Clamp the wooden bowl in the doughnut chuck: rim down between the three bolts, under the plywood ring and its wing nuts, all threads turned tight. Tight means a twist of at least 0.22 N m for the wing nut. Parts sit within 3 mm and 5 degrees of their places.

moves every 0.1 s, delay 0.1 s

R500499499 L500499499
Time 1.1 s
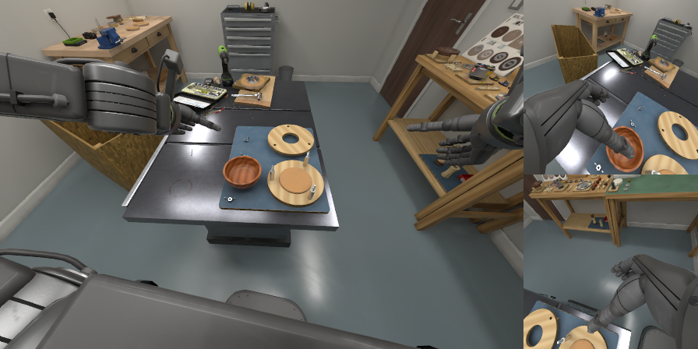C551 R582554318471567568591542497080t513490603i518589604m503590605r489590602l476588586e608497226 L467560338557568546575479438080t513510603i518411604m503411605r489410602l476412586e394507274

B505499501
B516498503
B529496505
B537495506
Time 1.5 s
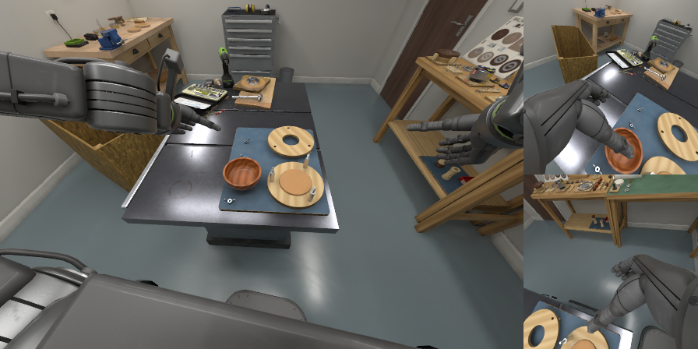C551 R583554319471567569591542497080t513490603i518589604m503590605r489590602l476588586e609497228 L467560339557568546575479438080t513510603i518411604m503411605r489410602l476412586e394507276

R502503506 B537495506
L501501502 B528497504
hold
hold
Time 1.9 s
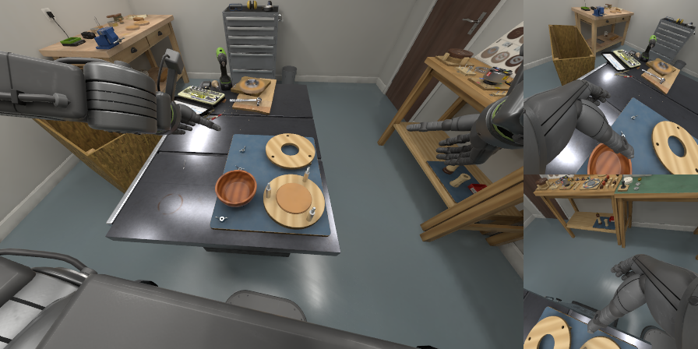C552 R582555317471568568591542497080t513490603i518589604m503590605r489590602l476588586e607497222 L466561337557569545576479438080t513510603i518411604m503411605r489410602l476412586e392507270

hold
hold
hold
hold
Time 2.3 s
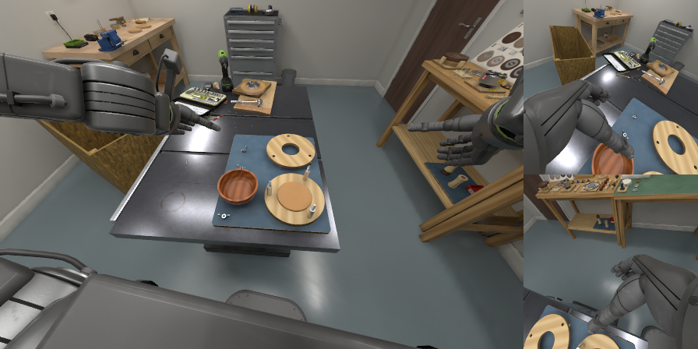C551 R583554319471567568591542497080t513490603i518589604m503590605r489590602l476588586e608497227 L467560338557568546575479438080t513510603i518411604m503411605r489410602l476412586e394507275

hold
hold
hold
hold
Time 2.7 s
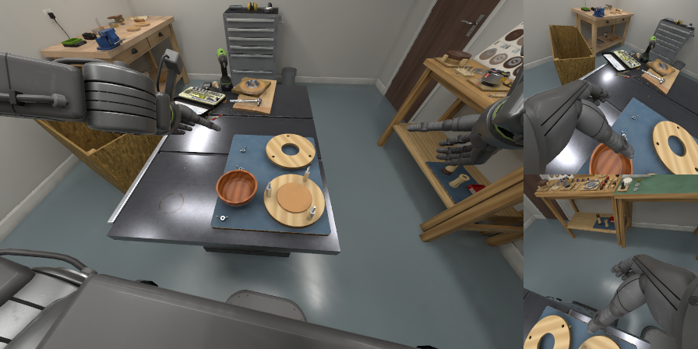C551 R582554318471567568591542497080t513490603i518589604m503590605r489590602l476588586e608497225 L467560338557568546575479438080t513510603i518411604m503411605r489410602l476412586e394507274

hold
hold
hold
hold
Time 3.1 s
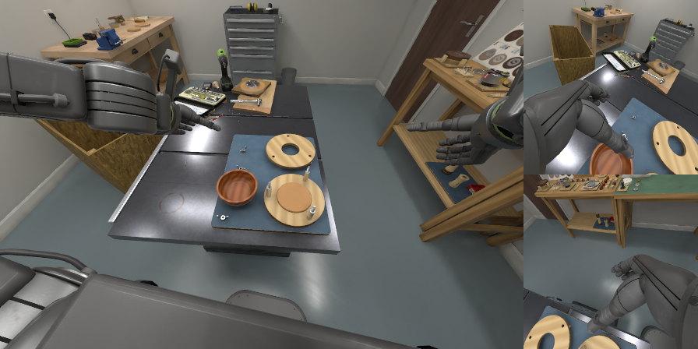C551 R583554318471567568591542497080t513490603i518589604m503590605r489590602l476588586e608497226 L467561338557568546575479438080t513510603i518411604m503411605r489410602l476412586e394507274

R500500497501502503500
R502501496503506509500e504504495
R505504496505512519500e508509489
R507506494508520531500e513516482
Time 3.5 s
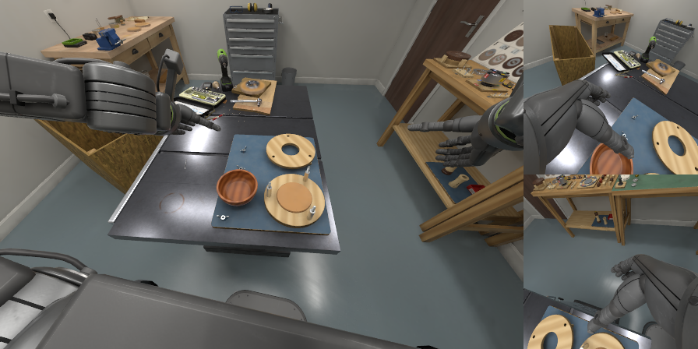C551 R583555318470563572586550493080t513490603i518589604m503590605r489590602l476588586e609498224 L467561338557568546575479438080t513510603i518411604m503411605r489410602l476412586e394507274

R508509493510528545500e518524476
R506511492511535558500e522533472
R502512493510541570500e526542471
R496512495508545581500e527551474
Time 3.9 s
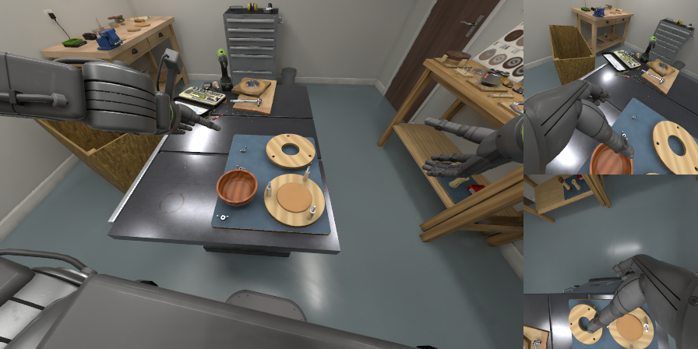C551 R585557317470534589537590478080t513490603i518589604m503590605r489590602l476588586e616508215 L467560338557568546575479438080t513510603i518411604m503411605r489410602l476412586e394507274

R487512499503547592500e528559479
R478510503496546601500e527566487
R468507507488542608500e525571497
R458503510480536612500e521573511
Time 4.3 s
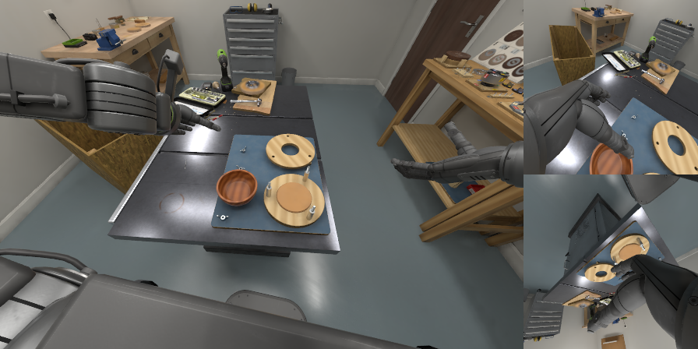C551 R580560318498515599426566488080t513490603i518589604m503590605r489590602l476588586e625529210 L467561338557568546575479438080t513510603i518411604m503411605r489410602l476412586e393507274

R449499513472528614500e518571524
R443495515465519612500
R439493515461510607500e508557546 Le499500500
R439492514457504598500e503546553
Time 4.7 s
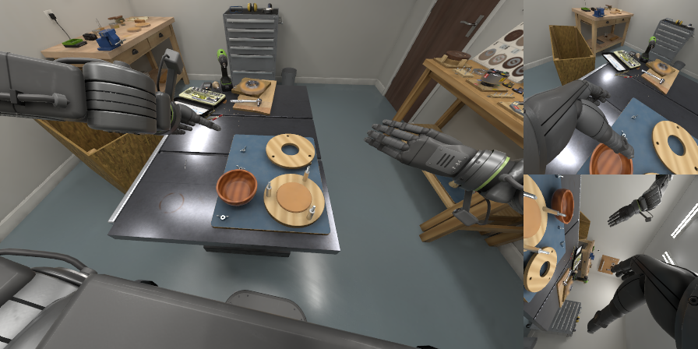C551 R563561322485545588417446513080t513490603i518589604m503590605r489590602l476588586e630550219 L467560338557568546575479438080t513510603i518411604m503411605r489410602l476412586e394507274

R439492512457499589500e499536556
R442495510457496577500e495526557
R448499507459495566500e493516553
R456503505463495554500e492508547
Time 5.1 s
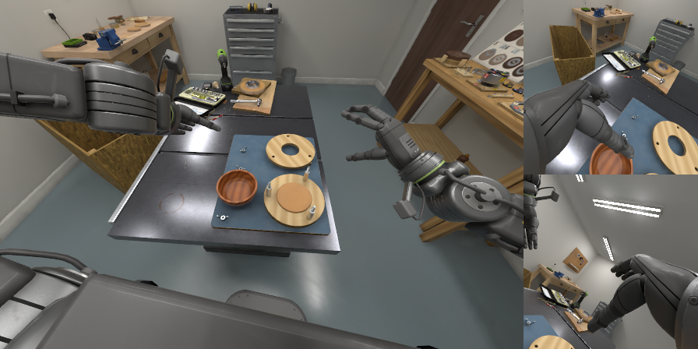C551 R545559325442547566482413546080t513490603i518589604m503590605r489590602l476588586e630559232 L467561338557568546576479438080t513510603i518411604m503411605r489410602l476412586e394507274

R464505503468496542500e491504540
R473506502475497531500e493499531
R481505500482498520500
R489503499489499511500
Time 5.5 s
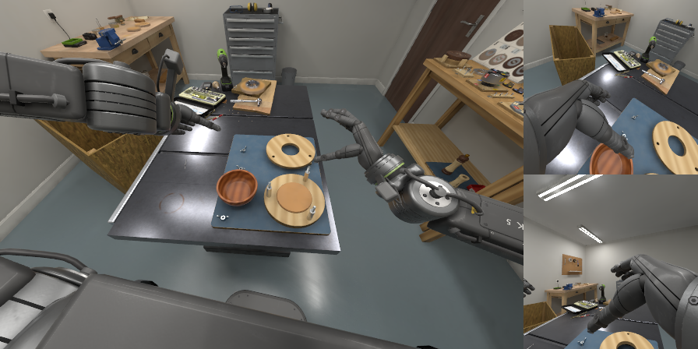C551 R532560326418532547518437576080t513490603i518589604m503590605r489590602l476588586e626561248 L467560338557568546576479438080t513510603i518411604m503411605r489410602l476412586e394507274

R495501499495500505500
hold
hold
hold
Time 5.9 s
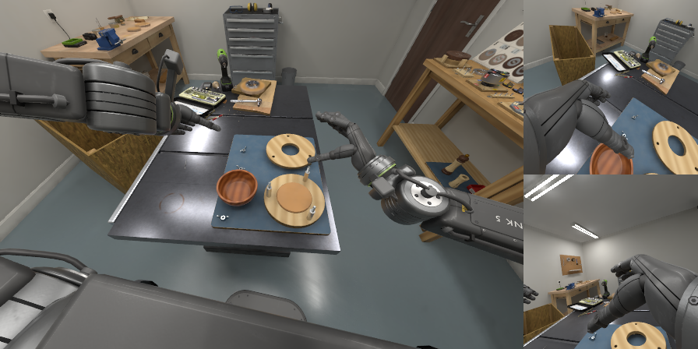C551 R530561326417531546521441578080t513490603i518589604m503590605r489590602l476588586e626561250 L467561338557568546575479438080t513510603i518411604m503411605r489410602l476412586e394507274

hold
hold
R500499498
hold
hold
R500499498
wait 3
Ri500499500m500499500r500499500 L497497510503506503500t500499500i500501500r500503500l500502501
Ri500499500m500499500l500499501 L493495523506512506500t500491502i500505501m500503500r500506500l500504502
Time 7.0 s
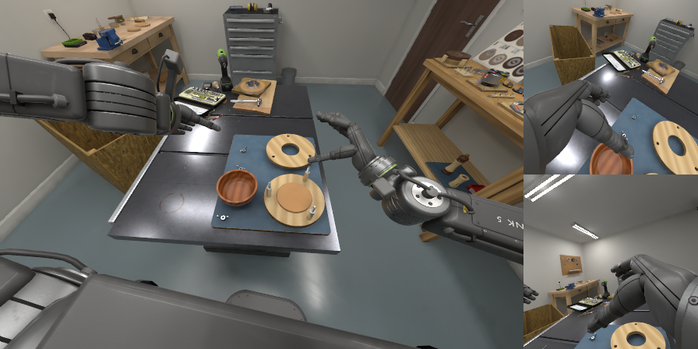C551 R530561325417531546521441578080t513490603i518589604m503589605r489590602l476588586e626561250 L467560338557568546575480437080t513510603i518412604m503411605r489411602l476413586e393507274

Rt500501500m500499500r500499500 L486493539509520510500t500499501i500504501m500502500r500502500l500501500
Rt500502500i500499500m500498500r500499500 L480491547512526513500t500496501i500507501m500507500r500505500l500503502
L476490540515530515500t500495500i500506500m500510500r500505500l500506503
Rt500501501i500499501r500499500l500499500 L475489527516532516500t500492500i500507500m500507500r500507500
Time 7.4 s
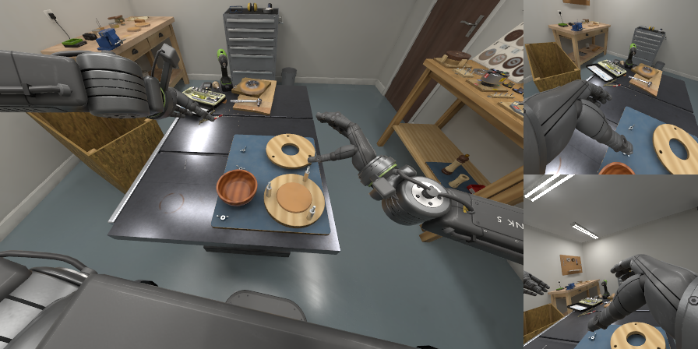C551 R530561325417531546521441578080t513492603i518587604m503588605r490588602l476587586e626561249 L462558352559571538557497418072t513504605i518420606m503418605r490417602l476417589e388515273

Rr500499500 L477489518517533517500t500491500m500505500r500505500l501507503
Rt500501501i500499501m500499500r500499500l500499501 L480489514517533517500t500496500i500504500m500505500r500505500l500503501
Rr500499500l500498501 L484494512516533517500t500495500i500504500m500505500r500505500l500505501
Rt500502500i500498500m500498500r500498500l500499501 L487499509516533517500t500496500i500504500m500505500r500505500l500505501
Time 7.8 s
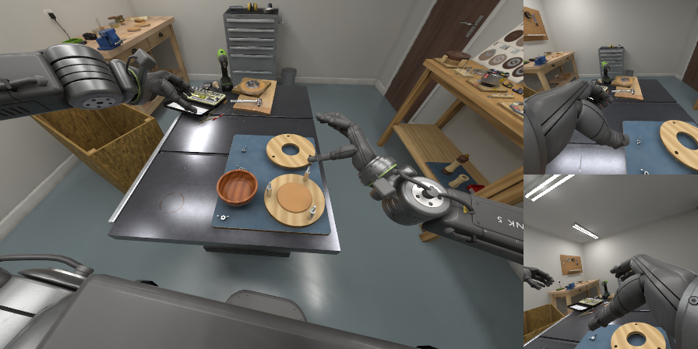C551 R531561325417531546521441578080t513492604i518585605m503587605r490587602l476585587e626561250 L455555357558576528520521404058t513496605i518425605m503425605r490424602l477426592e382524268

Rt500501500r500499500 L490505502516532516500i500505500m500505500r500505500l500503500
Rt500501500m500498500r500499500l500502499 L493511494516532516500t500496500i500504500m500505500r500505500l500501499e489528496
Ri500502499m500499500r500499500l500499500 L497519483516532516500i500505500m500505500r500505500l499499499
Rt500501500m500499500 L502527473516533516500t500496500i500505500m500505500r500505500l499498498
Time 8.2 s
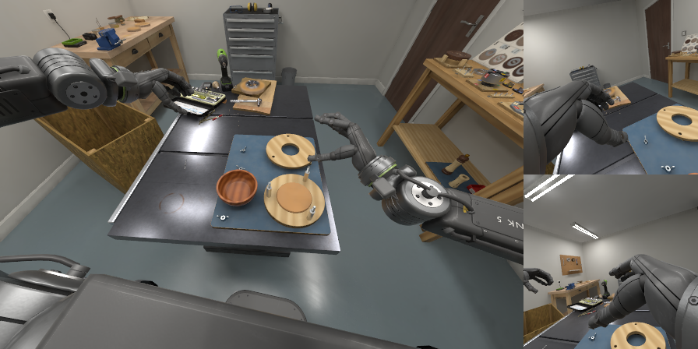C551 R530561325417531546521441578076t513494604i517581607m503585605r490585602l477585588e626561249 L452559356553582522480537409048t513491605i518431605m503431605r490430602l478432593e378532266

Rt500505501i500504499m500499500r500499500 L507532464515532516500t500496500e493618503
Rt500509501i500502499m500498500 L511535459514530515500t500495500i500503500l499501498
Rt500501500m500499500r500499500l500502499 L510538455514529515500t501484497i500508499m500505499
Rt500504501i500501500m500498500r500499500 L510542451514530516500t500497500i500502500m500501500
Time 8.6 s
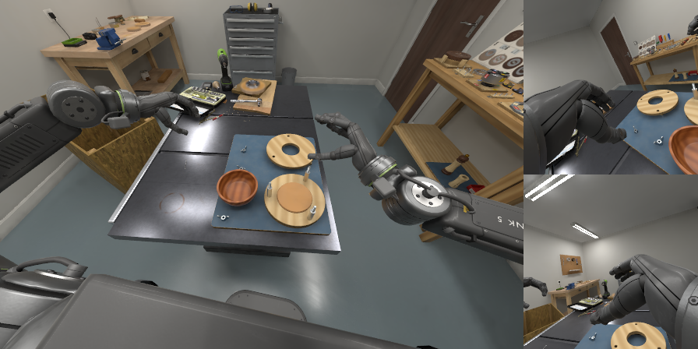C551 R531561325417531546521441578070t513500605i517582606m503583605r490584602l477582589e626561249 L455570344546587519444544430035t513483604i518437605m504435605r490434602l477432591e378567266

Rt500496499i500500499m500499500r500498500l499501500 L511545447515532517500t500503500i500498500m500499500
Rl499501500 L511547446515533517500
Rt500498499 L513550450514531516500
Ri500499500m500499500r500499500 L517555457511526513500
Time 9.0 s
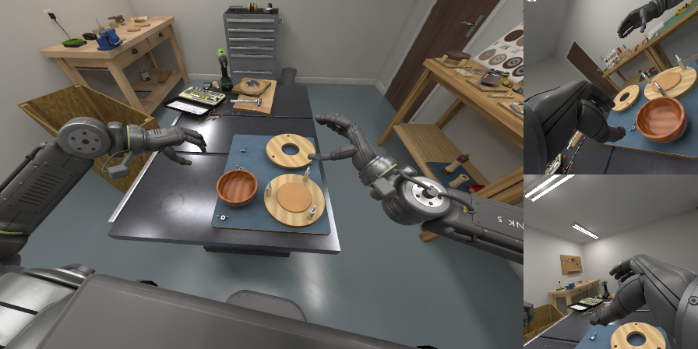C551 R530561325417531546521441578072t513497604i517582605m503582605r490583602l476582589e626561250 L458585328536591520417541463038t513486604i518435605m503435605r490434602l476432591e381584258

Rr500499500l500499500 L518554469508518510500
Rm500499500r500499500 L517547484504510506500
L512533494
L506518499
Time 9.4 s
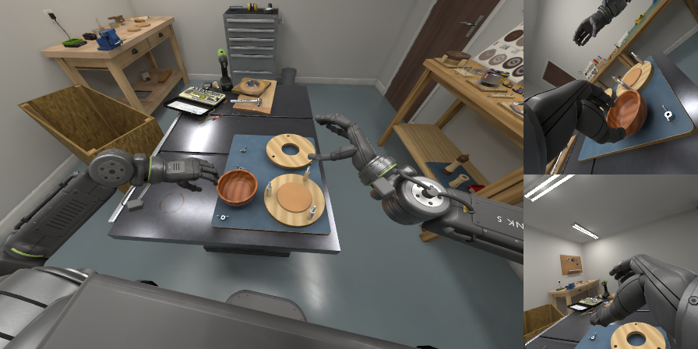C551 R530561326417531546521441578071t513498604i517581605m503581605r490582602l477579590e626561250 L463601321532592521409536479039t513486604i518435605m503434605r490434602l476432591e384590254

hold
hold
hold
hold
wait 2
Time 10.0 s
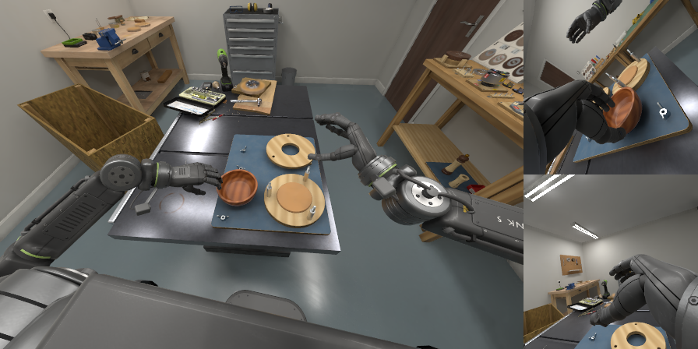C551 R530561326417531546521441578071t513498604i517581605m503581605r490582602l477579590e626561250 L464603321531593521409536479039t513486604i518435605m503434605r490434602l476432591e384590254

L500499499
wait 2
L503508500t500498500i500501500r500503500l500503500
L506517502t500488498i500506499m500503499r500506500l500506500
L509526504t500496500i500505500m500505500r500504500
L510529505t500496500i500506500m500507500r500506500l500506500
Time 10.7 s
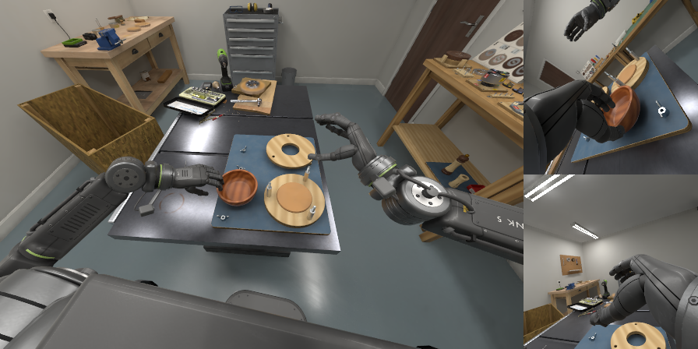C551 R530561326417531546521441578071t513498604i517581605m503581605r490582602l477579590e626561250 L465608322531593521409535479028t513479603i518439605m503437605r490438602l476437591e385592254

L510528505t500494501i500509501m500511501r500510500l500509500
L509524504t500491500i500511500m500511500r500512500l501511500
L506516502t500491500i500506500r500505500l501505500
Lt500497500i500505500m500506500r500505500l500504500
